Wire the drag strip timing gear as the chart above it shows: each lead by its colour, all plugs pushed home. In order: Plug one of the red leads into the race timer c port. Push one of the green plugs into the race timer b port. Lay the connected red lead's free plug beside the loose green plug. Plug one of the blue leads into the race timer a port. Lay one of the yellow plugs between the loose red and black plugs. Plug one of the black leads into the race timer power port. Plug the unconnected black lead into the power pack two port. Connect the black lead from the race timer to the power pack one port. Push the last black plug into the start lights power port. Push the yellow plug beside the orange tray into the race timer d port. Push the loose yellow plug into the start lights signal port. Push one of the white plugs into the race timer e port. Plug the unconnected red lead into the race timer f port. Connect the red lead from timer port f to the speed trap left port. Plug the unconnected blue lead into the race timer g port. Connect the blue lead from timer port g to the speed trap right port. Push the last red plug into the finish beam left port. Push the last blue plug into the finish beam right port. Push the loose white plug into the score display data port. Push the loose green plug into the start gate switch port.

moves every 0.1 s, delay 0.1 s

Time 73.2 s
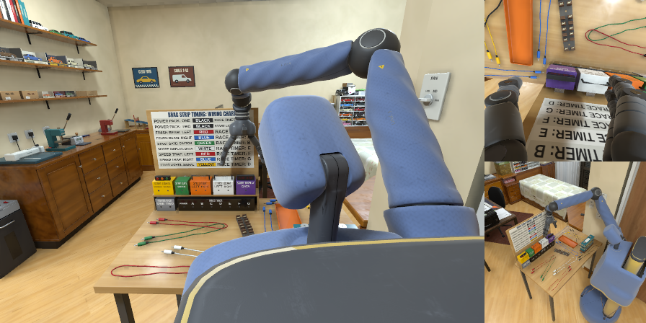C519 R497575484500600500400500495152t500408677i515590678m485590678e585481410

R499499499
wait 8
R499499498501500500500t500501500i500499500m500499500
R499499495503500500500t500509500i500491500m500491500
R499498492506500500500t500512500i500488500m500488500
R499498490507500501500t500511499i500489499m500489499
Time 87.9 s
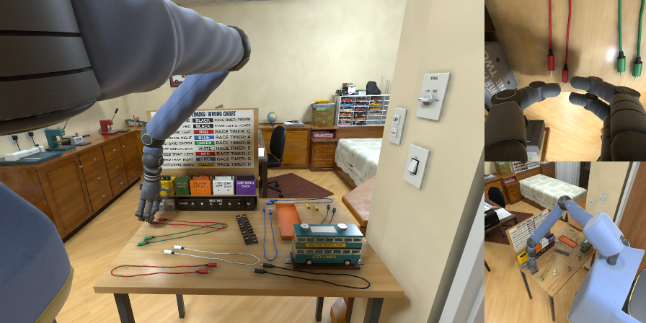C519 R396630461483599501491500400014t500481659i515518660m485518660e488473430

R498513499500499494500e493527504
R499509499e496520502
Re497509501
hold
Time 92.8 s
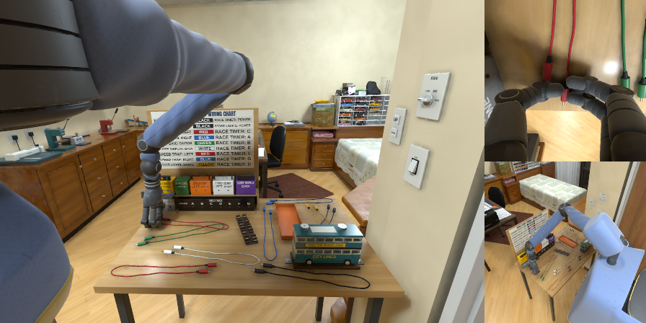C519 R401637460493600501494501400004t500486659i515511659m485513660e492489430

hold
Rt500507496i500495498m500494497
R500493499
R500483499t500508495i500494497m500493496
R504473500500504500500
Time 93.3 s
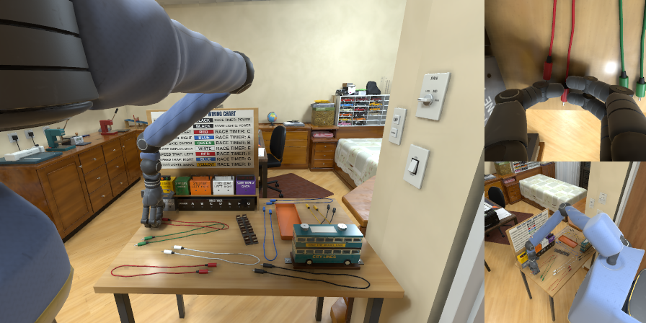C519 R402635460493600501494501400003t500486659i515510660m485513660e492489430

R513468502500511500500
R523469503500518500500t500509495i500493497m500491496
R532473505500525500500e533489487
R536481506499528500500t500510494i500492496e533494486
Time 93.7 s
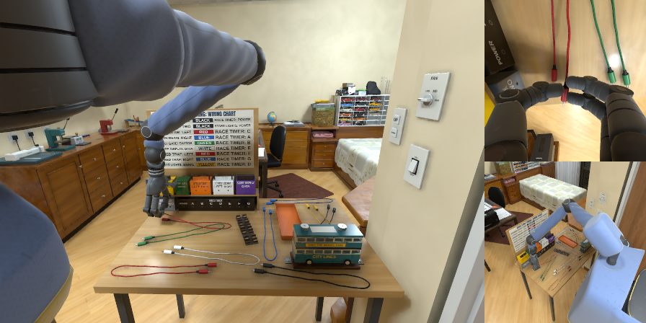C519 R409623461493600503475501403003t500486659i515510660m485513660e501482426

R538490506499530500500t500511493m500490495e531501486
R537496506500530500500
R537498506500529500500t500512493i500491495m500489495
R539499505500530499500
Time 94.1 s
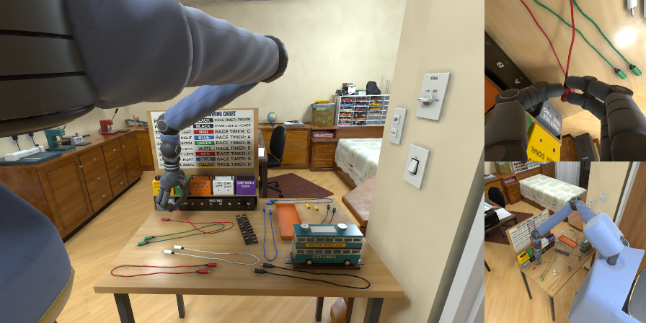C519 R425619464494600505436500423003t500486659i515510660m485513660e515481420

R538499506500530499500
R537500506500529500500e525506485
R538504506500529500500e522507486
R537510505500528499500e519511488
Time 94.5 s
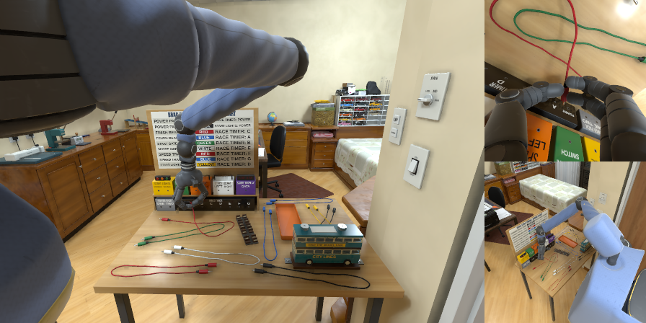C519 R444620467497600507407500463003t500486659i515510660m485513661e530484411

R536519505500528499500e517518489
R529522504501523499500e512517493
R521519503500517499500
R512510502501510500500
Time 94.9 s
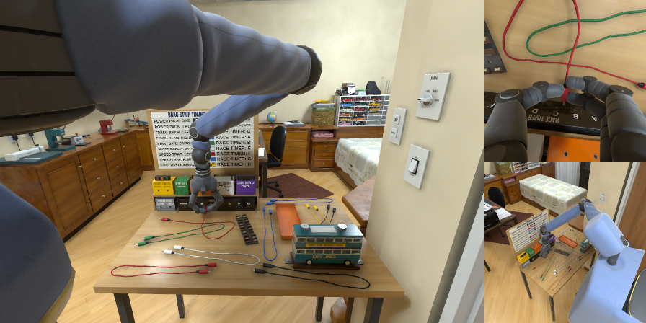C519 R457628469500600507400500494003t500486659i515510660m485513661e534489408

R505504500501504500500
hold
hold
hold
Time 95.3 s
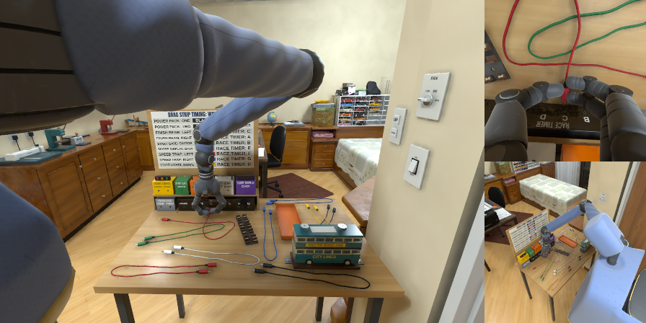C519 R459630469500600508400500501003t500486659i515510660m485513661e536491406

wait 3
R498500503t500515491i500489494m500487493
R497502507500501500500t500515490i500488493
R497503510t500516490m500486492
R497502510500501500500
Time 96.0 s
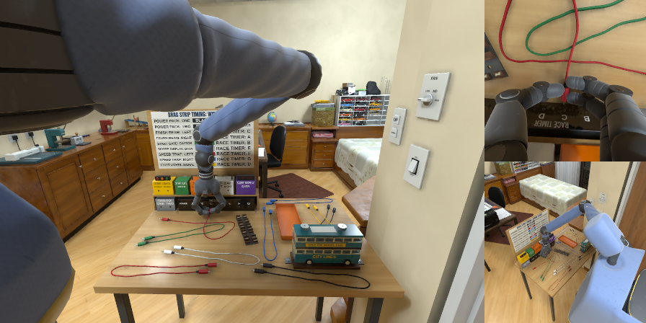C519 R458632471500600508400500501003t500486659i515510660m485513661e535492407

R497501509
R498500507
R499499507
R499499505
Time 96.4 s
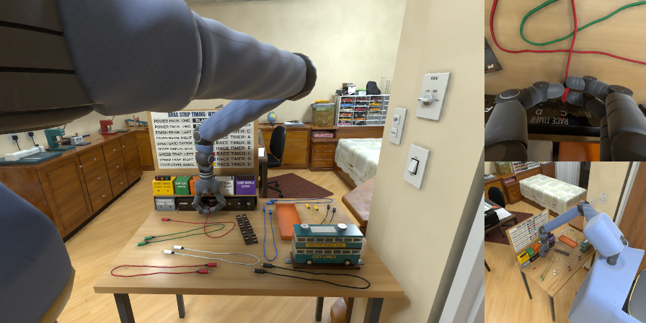C519 R458633476500600507400500502002t500487659i515510660m485513661e532493409

R499499503
hold
hold
R499497503
R499497505
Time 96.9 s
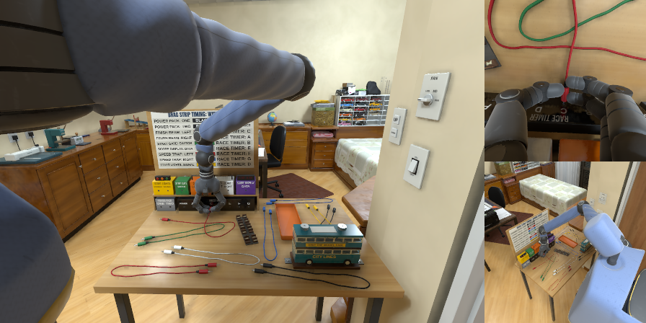C519 R458633477500600508400500502002t500487659i515510660m485513661e531494410

R499497507
R499497507
R499496508
R499497509
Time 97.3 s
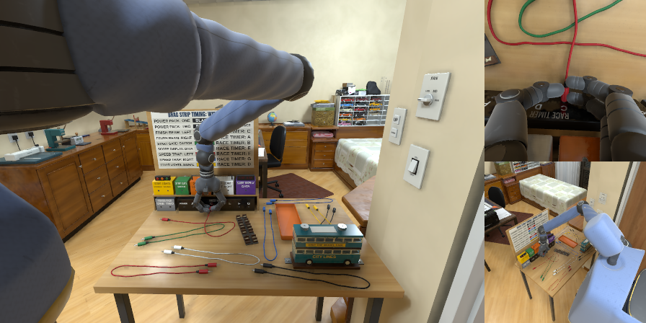C519 R458632478500600507400500502002t500487659i515510660m485513661e531494410

R499497507
R499497505501501500500
hold
hold
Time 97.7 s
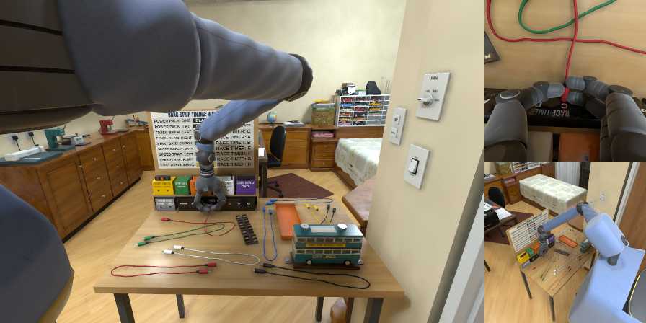C519 R458632479500600507400500502002t500487659i515510660m485513661e530494411

R499498502
R499498500m500486492e499499501
R499498499t500510492i500493495m500491494
R499498498t500499497i500503498m500500497
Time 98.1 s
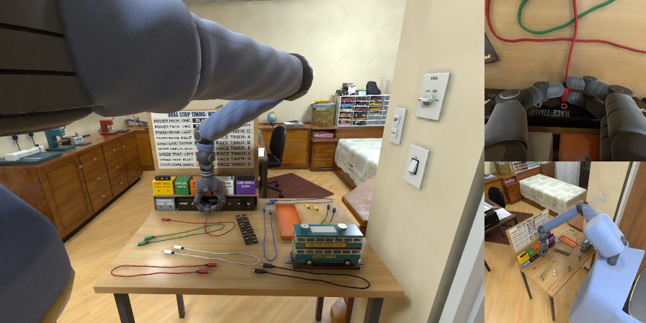C519 R458632479500600508400500503002t500487659i515510660m485513661e530493411

Rt500492500i500510500m500507499
R499498498t500490501i500512501m500508500
Rt500491501m500508501
Rt500496500i500504500m500503500
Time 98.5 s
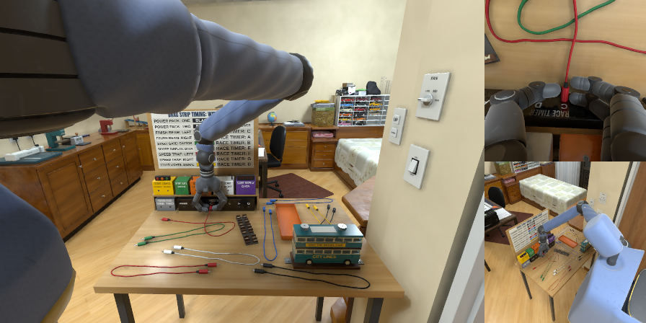C519 R458632479500600508400500503018t500479659i515519660m485519660e530493410

hold
Rt500501500
R499497498
R499490494
R498482490500499500500t500504500i500496500m500496500
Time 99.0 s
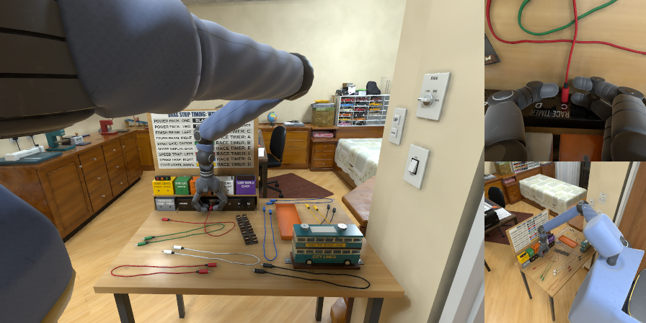C519 R458632479500600508400500503021t500477659i515521660m485521660e531493410

R493476486501493500500t500504498i500498499m500498499
R487474483502487500500t500503500i500497500m500497500
R480474481503479500500t500503498i500497499m500497499e505484496
R474478478503473500500t500507497i500494498m500494498e502485498
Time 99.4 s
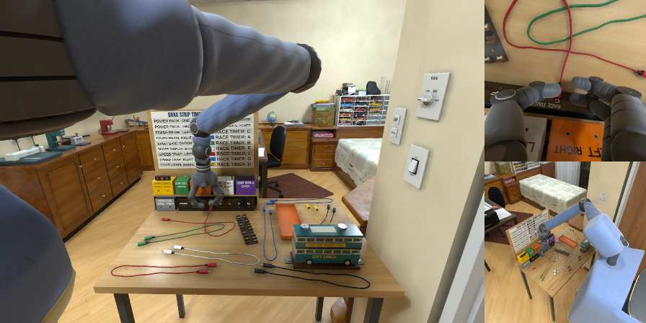C519 R454622473499599510401500489015t500481658i515518659m485518659e534488408

R472486477503471501500t500501500i500499500m500499500e502491498
R472494477503471502500t500503499i500497499m500497499e504497497
R473498477503470503500t500496503i500503502m500502502e504499497
R473498477503470503500
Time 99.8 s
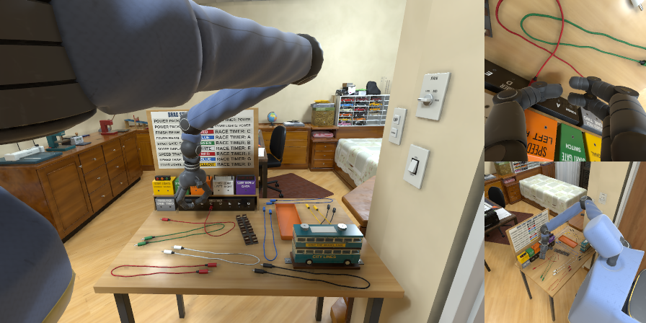C519 R442618464492599514414500448008t500485657i515515658m485515658e535483407

R472498476503470504500
R472499477503471504500
R473499477502470504500m500501500e502502499
R472499477502470505500e499500501
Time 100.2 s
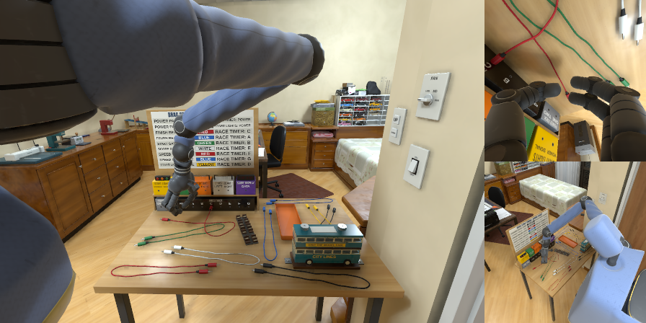C519 R430618454482598512445501416013t500481659i515518660m485517660e535483406

R472498477501470505500
R472499478501470505500
R472499478500470505500
R473499479500471505500
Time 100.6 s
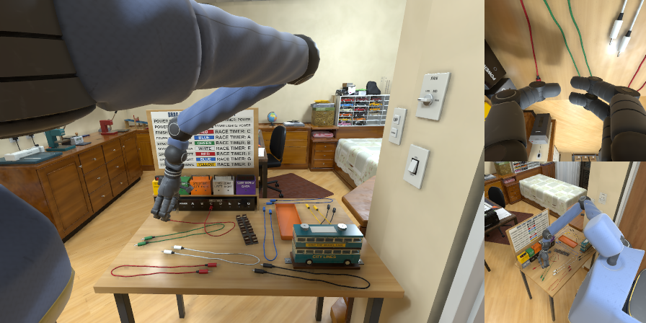C519 R418618445472596504488500401014t500481659i515518660m485517660e533483408

R473502480499472505500e484500511
R475506480499473504500e480502513
R480509485499479503500e484507511
R486511488499485503500e486509508
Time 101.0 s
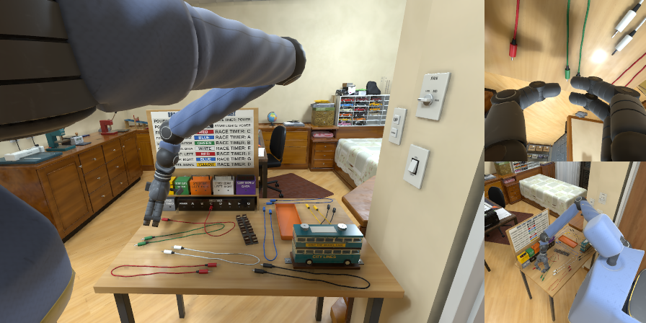C519 R407620437468594490528500404014t500481659i515518660m485517660e526483413

R493507493e493505504
R497502497500498501500e497503501
R499499499500500500500e500502500
Re500502500
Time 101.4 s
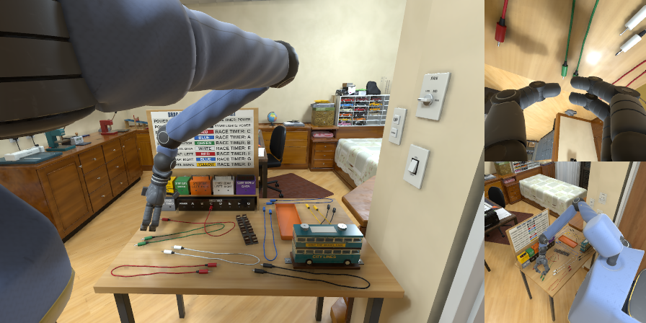C519 R405623435467593487538500407014t500481659i515518660m485517660e522485416

hold
hold
hold
R501502500502500496500
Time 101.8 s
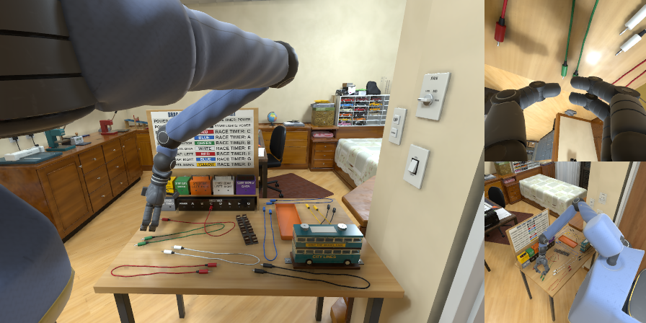C519 R404623435467593486537500407014t500481659i515518660m485517660e522485416

R502507501504500492500
R503512501505500488500
R504515501506501486500
R504515502506501486500
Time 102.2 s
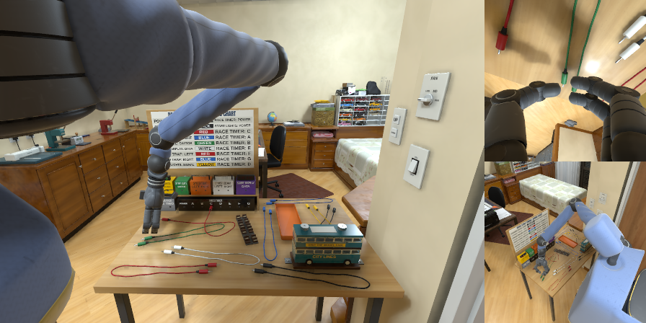C519 R406627435479597491537500407014t500481659i515518660m485517660e515484420

R504514501505500488500e473510512
R502515500503500492500
R501516498502500496500e494522503
R497511498e495516503
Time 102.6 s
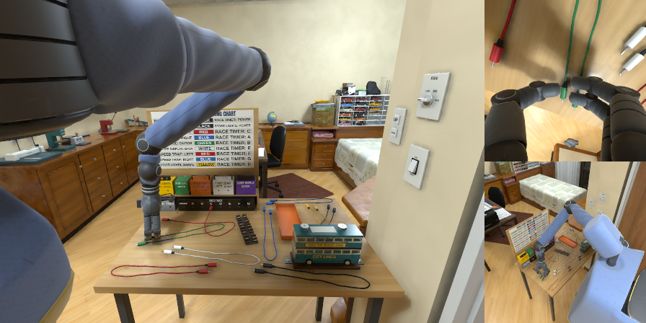C519 R408634436492600497537500407014t500481659i515518660m485517660e505487425

R493508496e493511503
R493502498
hold
hold
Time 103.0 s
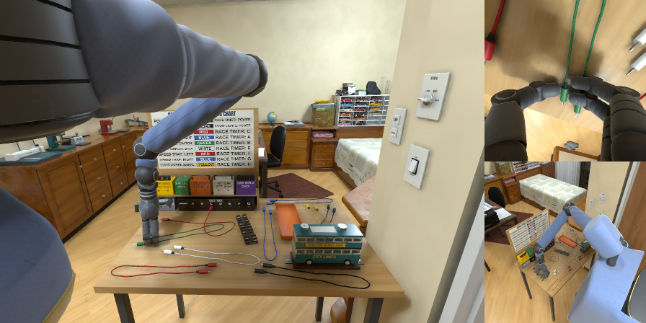C519 R406637436493600497537500407014t500481659i515518660m485517660e502491426

hold
hold
Rm500501501
hold
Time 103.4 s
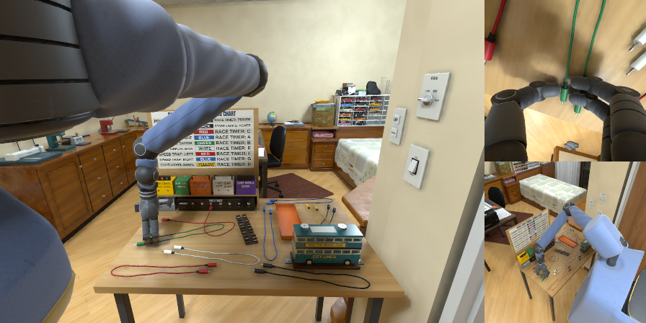C519 R406637436493600497537500407014t500481659i515518660m485517660e502491426

hold
hold
hold
Rt500505499i500495500m500495500
